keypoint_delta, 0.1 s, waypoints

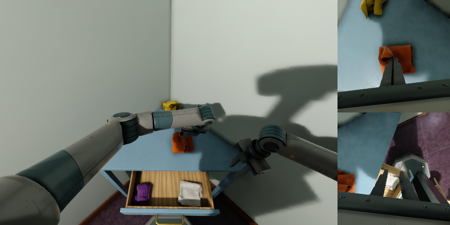R 297 663 234, -13 99 -4, 24 0 -97, 35. L 92 723 448, -25 95 19, 97 24 4, 2. Base. Head 0 49. Camera 1596, 0 75 66, 100 0 0

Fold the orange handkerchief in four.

R501500499499501496496501505 L508509502503501497512504497 B500501500 E499500
